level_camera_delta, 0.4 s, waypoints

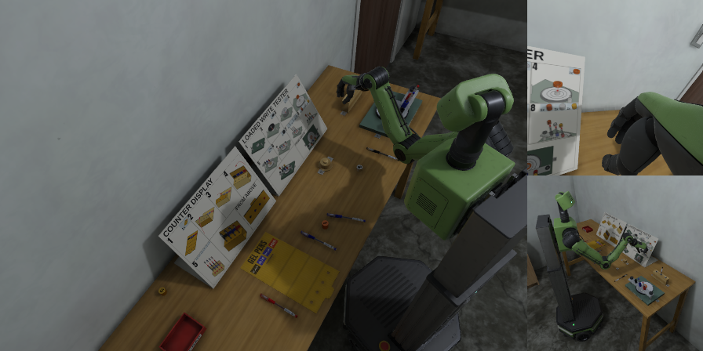R 200 1080 1165, -26 96 4, -27 -11 96, 24, tips 15 27 124, 24 67 125, 7 66 126, -10 40 66. Base. Camera 1294, -9 80 59, 99 11 0

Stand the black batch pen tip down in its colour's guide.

R555519646495511478505t500497500i500503500m500503500r500500500 B500500500
